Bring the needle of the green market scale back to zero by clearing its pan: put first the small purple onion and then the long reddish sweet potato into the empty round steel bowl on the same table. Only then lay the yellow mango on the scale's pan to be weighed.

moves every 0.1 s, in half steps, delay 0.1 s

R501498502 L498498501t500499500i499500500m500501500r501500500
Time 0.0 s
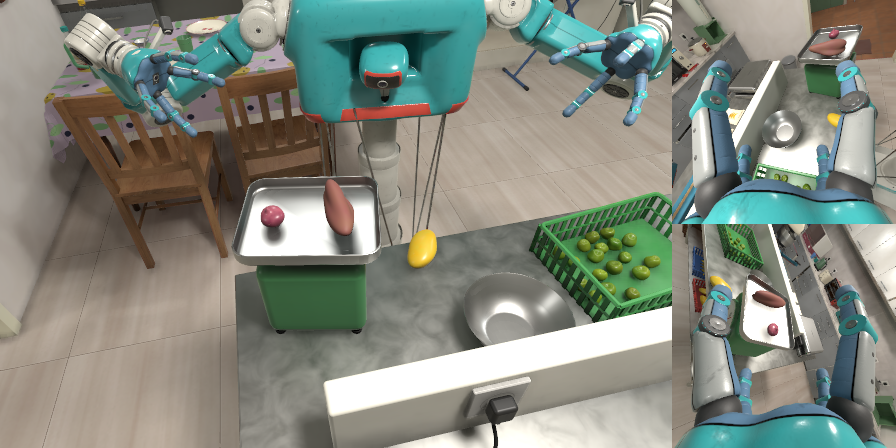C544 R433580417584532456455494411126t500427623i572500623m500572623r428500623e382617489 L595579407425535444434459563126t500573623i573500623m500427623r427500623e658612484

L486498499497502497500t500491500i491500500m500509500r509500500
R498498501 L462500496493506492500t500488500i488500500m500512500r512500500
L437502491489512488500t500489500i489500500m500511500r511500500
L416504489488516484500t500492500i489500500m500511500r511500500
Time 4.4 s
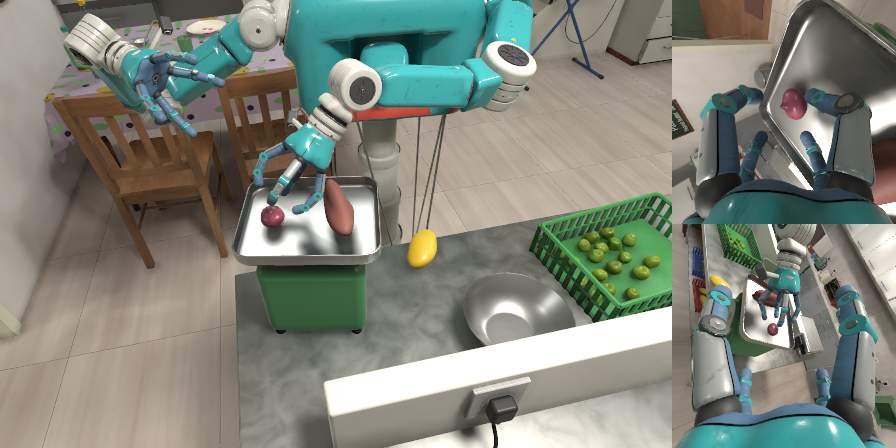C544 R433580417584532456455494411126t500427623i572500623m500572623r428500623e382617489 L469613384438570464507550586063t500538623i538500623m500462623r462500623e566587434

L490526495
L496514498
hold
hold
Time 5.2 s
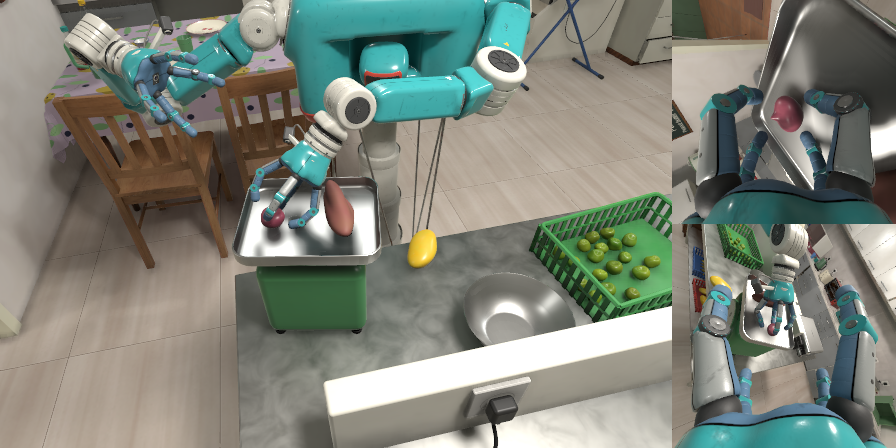C544 R433580417584532456455494411126t500427623i572500623m500572623r428500623e382617489 L468616383438570464507551586061t500537623i538500623m500462623r462500623e564588435

hold
L496506498t500495500i494500500m500506500r505500500
L490512495t500488500i488500500m500512500r512500500
L492512497t500488500i488500500m500512500
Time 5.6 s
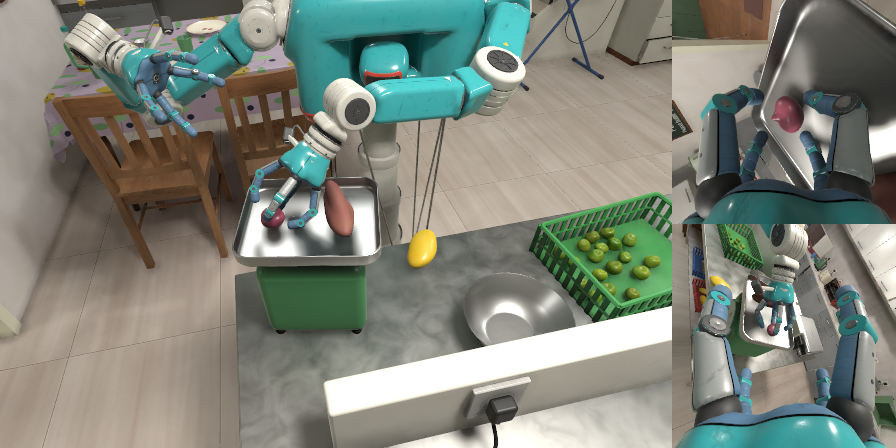C544 R433580417584532456455494411126t500427623i572500623m500572623r428500623e382617489 L467617383438570464507551586052t500532623i534500623m500466623r467500623e563588435

L495508497500500500500t500488500i488500500m500512500r511500500
L497504500t500489501i488500500m500512500r511500501
L498502501t500491501i488500500m500512500r510500501
Lt500500499i497500499m500502499r501500500
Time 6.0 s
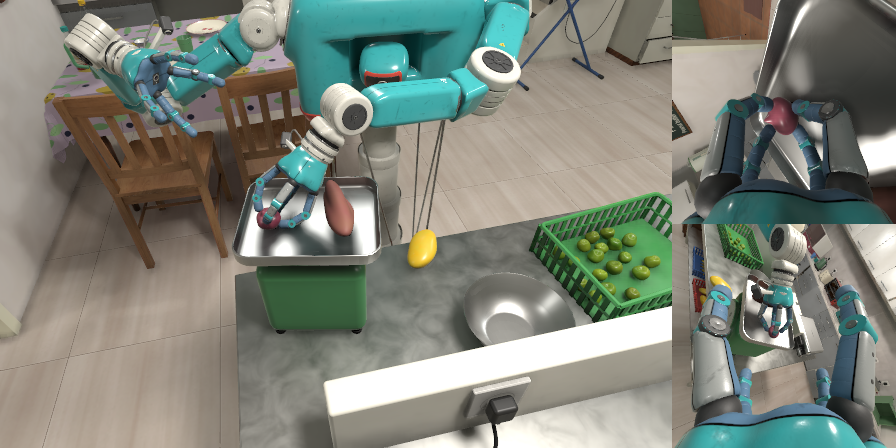C544 R433580417584532456455494411126t500427623i572500623m500572623r428500623e382617489 L466618382438570464507551586029t500520625i524500625m500477624r478500624e562589436

Lt500497496i491500495m500507496r505500496
Lt500492494i486500492m500512493r511500493
Lt500491495i484500492m500513493r512500493
Lm500512495r512500495
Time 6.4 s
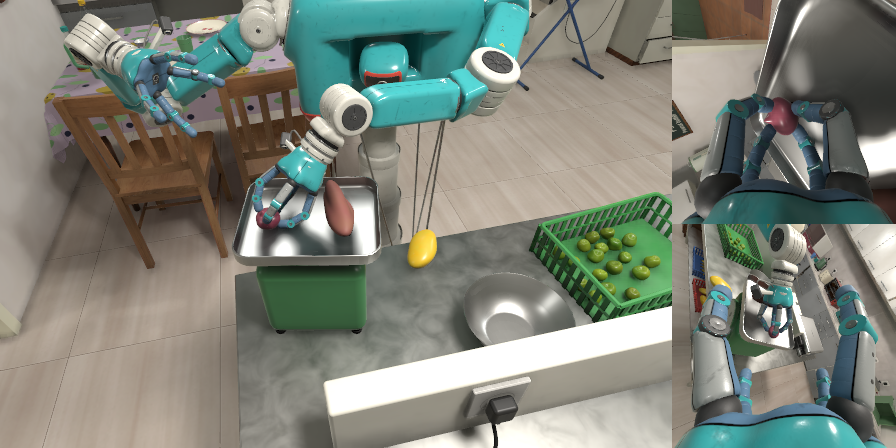C544 R433580417584532456455494411126t500427623i572500623m500572623r428500623e382617489 L466618382438570464507551586028t500520622i523500623m500478623r479500622e562589436

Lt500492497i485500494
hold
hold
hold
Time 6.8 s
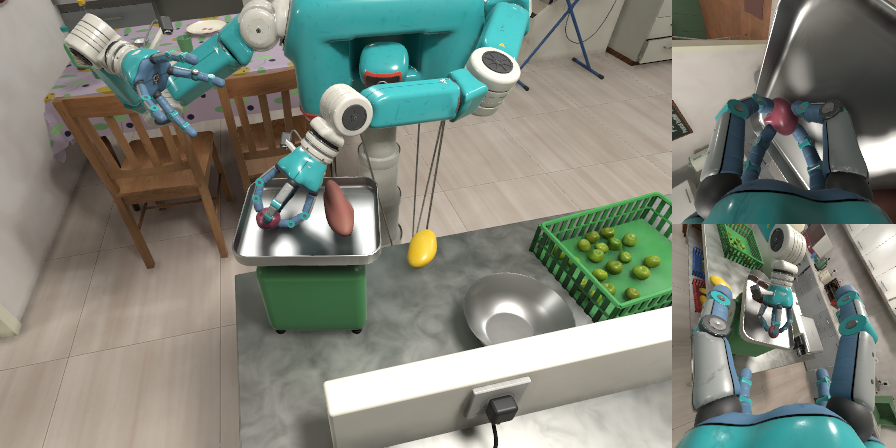C544 R433580417584532456455494411126t500427623i572500623m500572623r428500623e382617489 L466618382438570464507551586028t500520622i523500623m500478623r479500622e562589436

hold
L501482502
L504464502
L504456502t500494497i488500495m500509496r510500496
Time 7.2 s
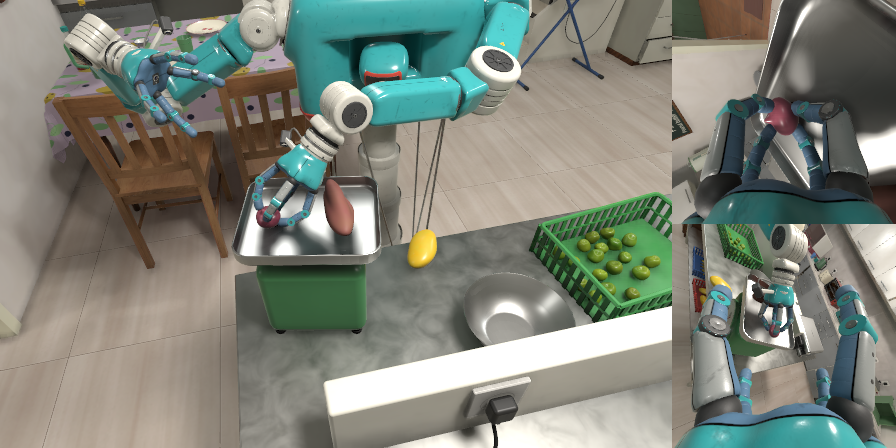C544 R433580417584532456455494411126t500427623i572500623m500572623r428500623e382617489 L466615382438570464507551586028t500520622i523500623m500478623r478500622e562587435

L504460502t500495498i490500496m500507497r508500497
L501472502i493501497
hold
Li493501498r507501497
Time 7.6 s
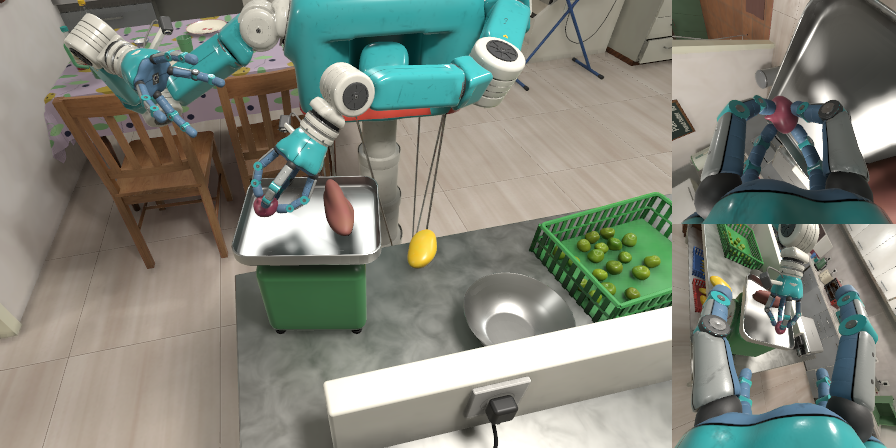C544 R433580417584532456455494411126t500427623i572500623m500572623r428500623e382617489 L467610382438570464507551586027t500519622i521500622m500479622r479500622e563584435

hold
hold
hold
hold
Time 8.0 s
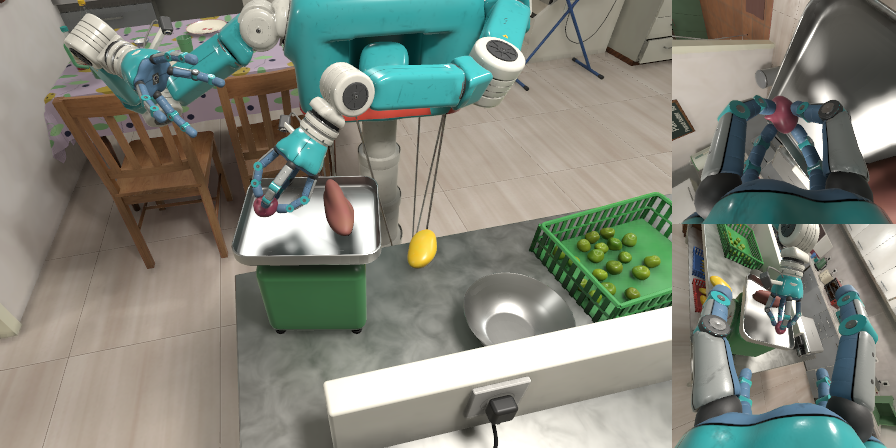C544 R433580417584532456455494411126t500427623i572500623m500572623r428500623e382617489 L467610382438570464507551586027t500519622i521500623m500479622r479500622e563584435

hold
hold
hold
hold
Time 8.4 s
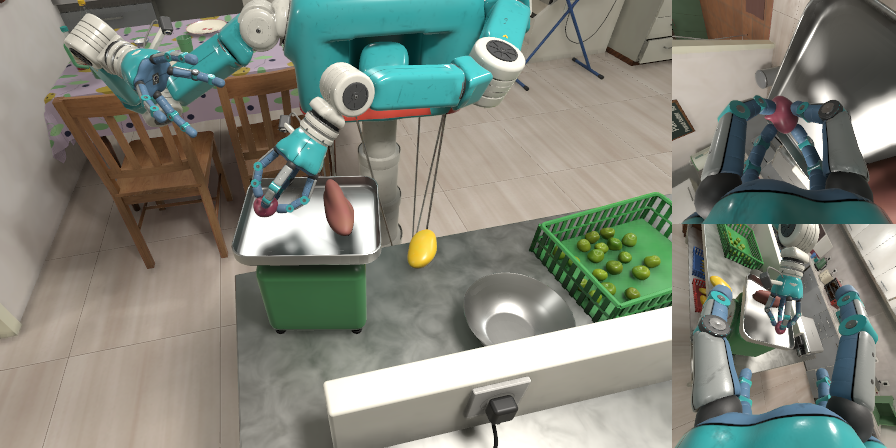C544 R433580417584532456455494411126t500427623i572500623m500572623r428500623e382617489 L467610382438570464507551586027t500519622i521500623m500479622r479500622e563584435

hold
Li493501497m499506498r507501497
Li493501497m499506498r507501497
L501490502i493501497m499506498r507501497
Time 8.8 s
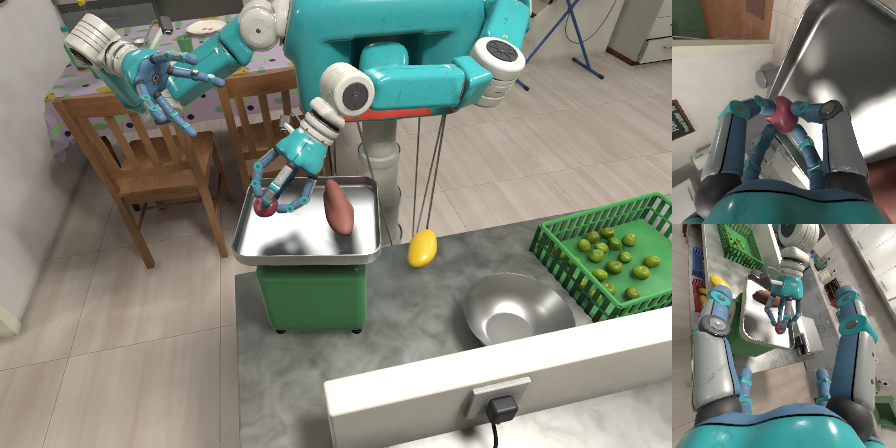C544 R433580417584532456455494411126t500427623i572500623m500572623r428500623e382617489 L467610382438570464507551586027t500519622i521500623m500479622r479500622e563584435

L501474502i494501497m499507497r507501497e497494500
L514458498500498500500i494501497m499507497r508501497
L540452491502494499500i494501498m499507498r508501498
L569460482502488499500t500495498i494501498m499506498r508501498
